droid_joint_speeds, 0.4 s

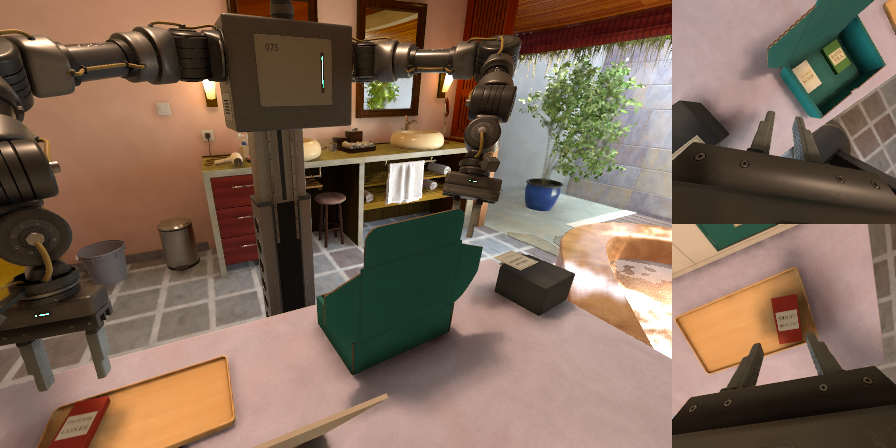R joints 77 58 -110 79 -50 -6 -57, 526 -522 93, 17 -3 -98, -20 -98 0, 60. L joints 90 37 -116 97 -38 -2 -81, 578 191 182, 22 -38 -90, -76 -64 8, 26. Torso joints 870. Base. Camera 983 -332 455, -82 43 -39, 47 88 -1

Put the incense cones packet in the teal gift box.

[-0.07, -0.01, -0.01, -0.09, 0.08, 0.03, -0.06, 0.46, 0.00, 0.00, 0.00, 0.01, 0.00, -0.01, 0.01, 0.76, 0.000, 0.000, 0.000, 0.000]
